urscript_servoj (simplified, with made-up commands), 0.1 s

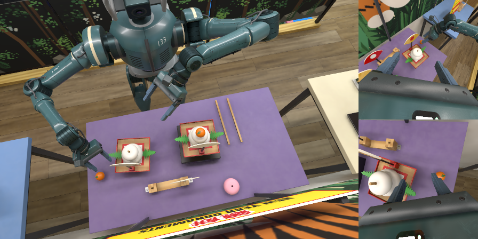R joints 56 70 -54 107 -102 66 13, 512 -316 148, 45 25 -86, 38 -92 -7, 66. L joints 129 41 -99 119 -73 41 22, 408 -16 395, 37 -70 -61, -88 -47 1, 92. Torso joints 427. Base. Camera 705 23 1020, -35 5 -94, 21 98 -3
right: servoj([0.9770, 1.2179, -0.9363, 1.8704, -1.7786, 1.1573, 0.2185])
right: rq_move(102)
left: servoj([2.2601, 0.7099, -1.7313, 2.0780, -1.2745, 0.7146, 0.3926])
left: rq_move(41)
set_torso([0.427])
set_base([0.000, 0.000, 0.0000])

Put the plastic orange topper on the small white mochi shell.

right: servoj([0.8978, 1.2420, -0.9390, 1.7399, -1.7105, 1.0096, -0.0518])
